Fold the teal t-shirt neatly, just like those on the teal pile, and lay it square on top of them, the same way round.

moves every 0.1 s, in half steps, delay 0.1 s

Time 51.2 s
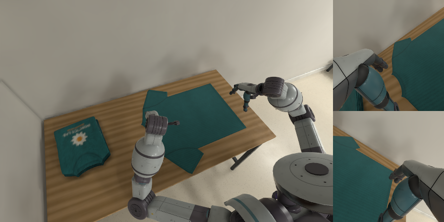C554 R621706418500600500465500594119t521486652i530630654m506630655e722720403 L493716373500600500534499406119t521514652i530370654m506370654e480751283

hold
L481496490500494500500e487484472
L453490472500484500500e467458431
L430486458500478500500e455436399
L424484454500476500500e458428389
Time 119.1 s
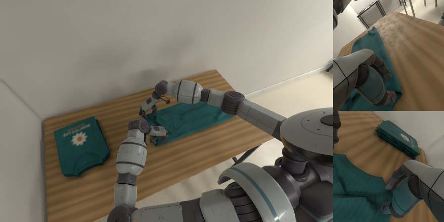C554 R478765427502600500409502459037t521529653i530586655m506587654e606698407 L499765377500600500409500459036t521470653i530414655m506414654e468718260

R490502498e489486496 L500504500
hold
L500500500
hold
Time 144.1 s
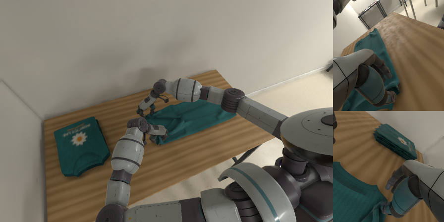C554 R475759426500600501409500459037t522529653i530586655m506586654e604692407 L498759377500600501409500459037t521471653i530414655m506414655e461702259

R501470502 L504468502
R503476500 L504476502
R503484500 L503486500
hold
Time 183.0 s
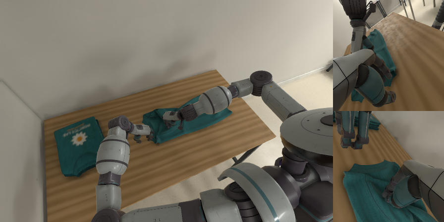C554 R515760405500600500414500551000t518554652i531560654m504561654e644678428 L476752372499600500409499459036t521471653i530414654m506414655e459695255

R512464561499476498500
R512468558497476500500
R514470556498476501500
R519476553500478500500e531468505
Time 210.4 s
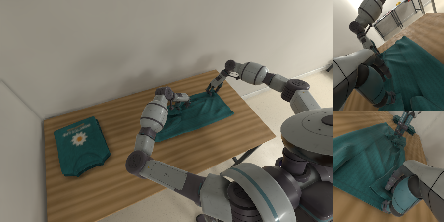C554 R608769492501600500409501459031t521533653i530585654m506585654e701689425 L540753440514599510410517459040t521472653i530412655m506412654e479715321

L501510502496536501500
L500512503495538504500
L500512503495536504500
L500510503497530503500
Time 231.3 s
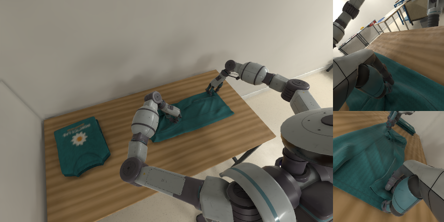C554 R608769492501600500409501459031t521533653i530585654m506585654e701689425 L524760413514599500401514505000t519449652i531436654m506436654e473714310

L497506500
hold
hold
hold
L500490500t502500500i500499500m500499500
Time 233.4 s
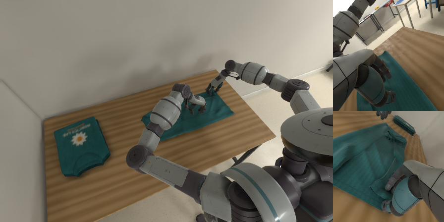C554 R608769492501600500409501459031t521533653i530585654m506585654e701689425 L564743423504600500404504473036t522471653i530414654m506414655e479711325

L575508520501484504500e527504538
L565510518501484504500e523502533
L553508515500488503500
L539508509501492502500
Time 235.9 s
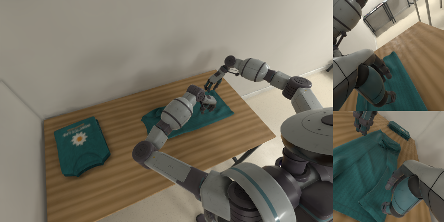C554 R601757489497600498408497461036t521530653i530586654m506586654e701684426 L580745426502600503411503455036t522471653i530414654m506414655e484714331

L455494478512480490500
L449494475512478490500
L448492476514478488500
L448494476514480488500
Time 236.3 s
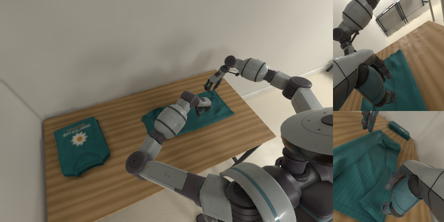C554 R601757489497600498408497461036t521530653i530586654m506586654e701684426 L571743422508599511418513444036t522471653i530414654m506414655e477716316

L448496479514478488500
L448498479514478488500
L448498479513478491500e475494416
L446500480513478491500e477492417
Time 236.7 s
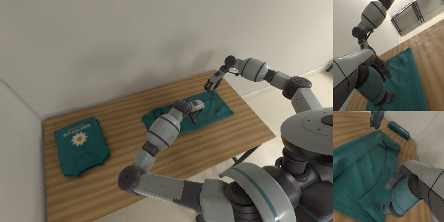C554 R601757489497600498408497461036t521530653i530586654m506586654e701684426 L560742419514597522429525434036t522471653i530414654m506414655e471717299

L446500480514478488500
L446506480514478488500
L446504483514478488500
L447508485514478488500
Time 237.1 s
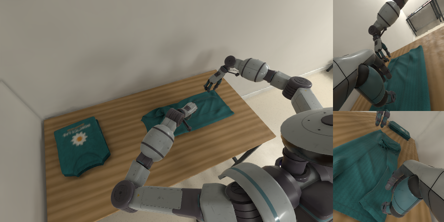C554 R601757489497600498408497461036t521530653i530586654m506586654e701685426 L549741415516593534443537427036t522471653i530414654m506414655e467716282

L447510485515478490500
L449514486513478491500
L449518486513478491500
L451522489514478488500
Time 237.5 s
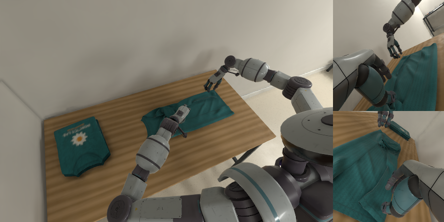C554 R601757489497600498408497461036t521530653i530586654m506586654e701684426 L539743412517588545458548423036t522471653i530414654m506414655e467716267

L452528493514478488500
L456532495515478490500
L465536499512480492500
L473538502509484495500
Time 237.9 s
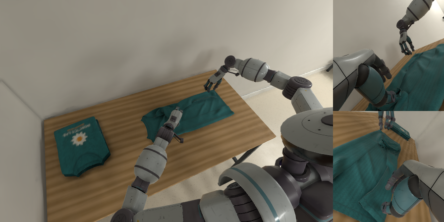C554 R601757489497600498408497461036t521530653i530586654m506586654e701684426 L529748411517582555474558423036t522471653i530414654m506414655e471722255

L481534506505492496500
L488530505
L494522505
L498518504
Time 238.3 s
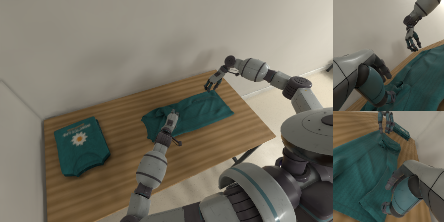C554 R601757489497600498408497461036t521530653i530586654m506586654e701684426 L524754412515579560481562424036t522471653i530414654m506414655e476729251

hold
hold
L500500500
hold
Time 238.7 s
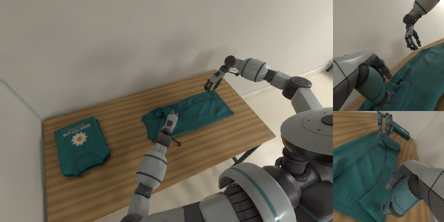C554 R601757489497600498408497461036t521530653i530586654m506586654e701684426 L524757412515579559481561423036t522471653i530414654m506414655e476729252

L501502502
L501510504
L502520509
L502524514501498502500
L502520514
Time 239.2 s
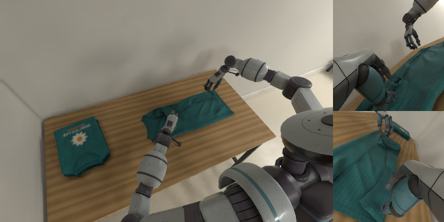C554 R601757489497600498408497461036t521530653i530586654m506586654e701684426 L524759414515579560481561423036t522471653i530414654m506414655e477731252

L502516514
L503510516500500500500
L504508517
L504504517
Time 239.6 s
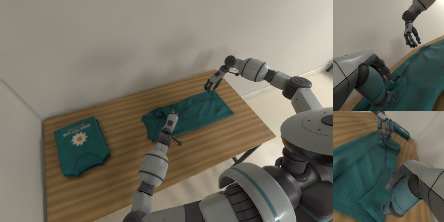C554 R601757489497600498408497461036t521530653i530586654m506586654e701684426 L525762417514579560481562424036t522471653i530414654m506414655e479734255

L503502519
L504500520
L504500520
L505500522
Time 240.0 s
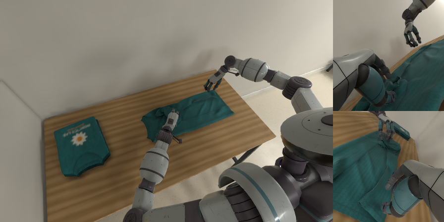C554 R601757489497600498408497461036t521530653i530586654m506586654e701684426 L526763421514579560481562424036t522471653i530414654m506414655e480736259

L507500523
L507500523
hold
L501500504
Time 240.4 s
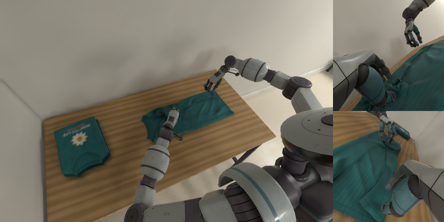C554 R601757489497600498408497461036t521530653i530586654m506586654e701684426 L527763425514579560481562424036t522471653i530414654m506414655e481738264

hold
L500500500
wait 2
L501504502496500501500t500497500i500502500m500503500
L503506500491500502500t500495500i500504500m500505500
L504506502487500503500m500505500
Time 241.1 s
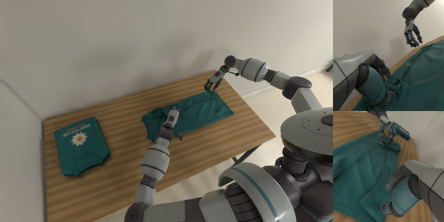C554 R601757489497600498408497461036t521530653i530586654m506586654e701684426 L527763425514579559481561423036t522470653i530414654m506414654e481738264

L504504502486500502500t500496500i500504500m500505500
L503504503486500502500t500496500i500504500m500505500
L503506500487500503500i500504500m500505500
L502504499t500496500i500504500m500505500
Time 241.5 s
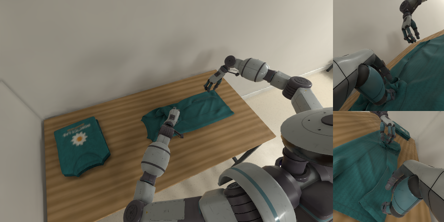C554 R601757489497600498408497461036t521530653i530586654m506586654e701684426 L528765425513585551480553418025t522465653i530419654m506421655e480736268

L499504496t500496500i500504500m500505500
L498504494t500496500i500504500m500505500
L498502494t500496500i500504500m500505500
L500504494t500496500i500504500m500505500
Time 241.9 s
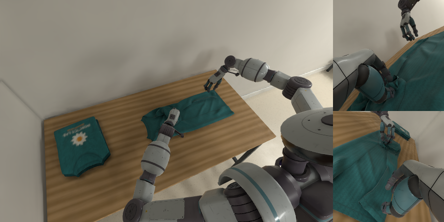C554 R601757489497600498408497461036t521530653i530586654m506586654e701684426 L527765425512586549479550416014t522460653i530424654m506427655e479736268

L499504496t500496500i500504500m500505500
L499504496t500496500i500505500m500506500
L498502494t500496500i500505500m500506500
Lt500496500i500505500m500506500
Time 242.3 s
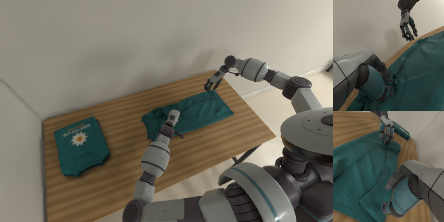C554 R601757489497600498408497461036t521530653i530586654m506586654e701684426 L527766424512586549479550416004t522456653i530429655m506433655e479736267

Lt500496500i500505500m500505500
Lt500495500i500505500
Lt500495500i500506500
L500496500t500493499i500506499
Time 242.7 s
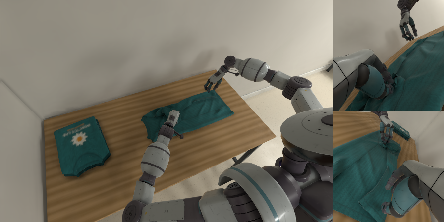C554 R601757489497600498408497461036t521530653i530586654m506586654e701684426 L527766423512586549479550416000t522453654i530433655m505438655e479735267

L499490498t500491497i500507498m501503498
L496482498t502477492i499516494m501507496
L496478498t504466485i498524489m501511493
L496476498t504462483i498526488m501512493
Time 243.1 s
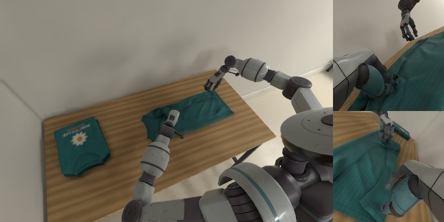C554 R601757489497600498408497461036t521530653i530586654m506586654e701684426 L527764423512586549479550416000t522453654i530435656m506439655e478735267

L496478498
L496482498i497525488
L499486498
L499492498
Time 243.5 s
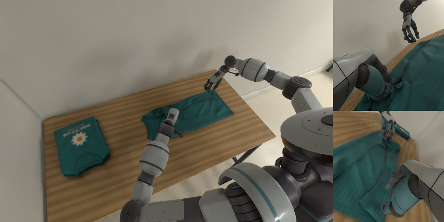C554 R601757489497600498408497461036t521530653i530586654m506586654e701684426 L526760423512586549479550416000t522452654i531435656m505441654e477733267

hold
hold
hold
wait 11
L499494498500502500500
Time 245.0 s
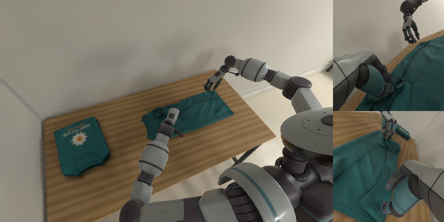C554 R601757489497600498408497461036t521530653i530586654m506586654e701684426 L526759422512586549479550416000t522451654i530435656m505440654e477732267

L496490498497502500500
L493482495496504501500
L491478489496506501500
L487474485496508501500
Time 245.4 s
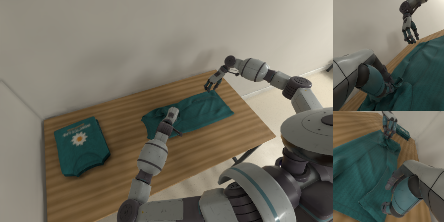C554 R601757489497600498408497461036t521530653i530586654m506586654e701684426 L525756422512587547477549416000t522451654i530435656m505440654e475729267

L484474482496508501500
L483476477496508501500
L484480475493508501500
L482488470493508501500
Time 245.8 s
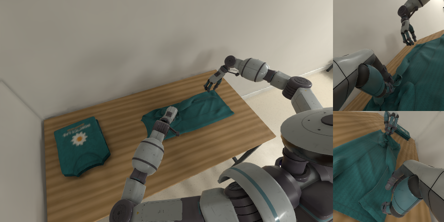C554 R601757489497600498408497461036t521530653i530586654m506586654e701684426 L522752417514589544472546416000t522451654i530435656m505440654e469720265

L484492469494508502500
L484500466496510501500
L486506468494510500500
L485514470493508501500
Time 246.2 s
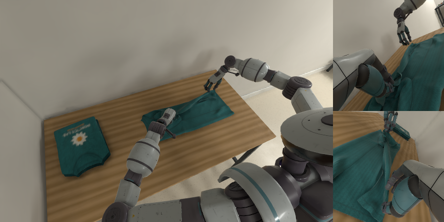C554 R601757489497600498408497461036t521530653i530586654m506586654e701684426 L519750411515591540466542416000t522451654i530435656m505440654e464711261

L489520472493508501500
L490520477494508502500
L494520481496508501500
L497518487
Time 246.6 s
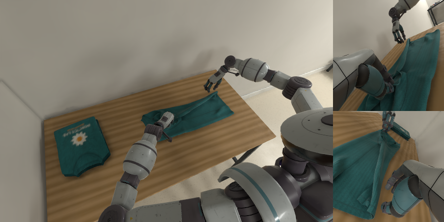C554 R601757489497600498408497461036t521530653i530586654m506586654e701684426 L516754405516592535461539416000t522451654i530435656m505440654e462705258

L498514491497504500500
hold
L500502500
hold
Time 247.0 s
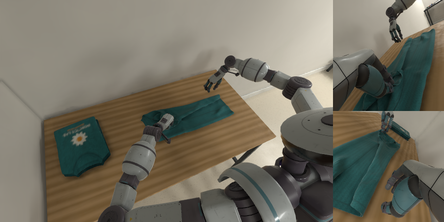C554 R601757489497600498408497461036t521530653i530586654m506586654e701684426 L516757404517593533459537417000t522451654i530435656m505440654e462705257

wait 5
R507496502 L501494504
R515494505 L503488510
R527488513502502499500 L506478519498500501500e497500521
R538488517502504499500 L509472526e498502528
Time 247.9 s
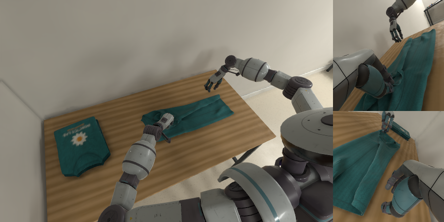C554 R602756490497600498408497461036t521530653i530586654m506586654e702684426 L516756405517593533459537417000t522451654i530435656m505440654e462705258

R544486520 L509464535498500501500
R545488519499504498500 L509458542498500501500
R545490522500504497500 L509454550497500503500
R545492522502504499500 L506452556
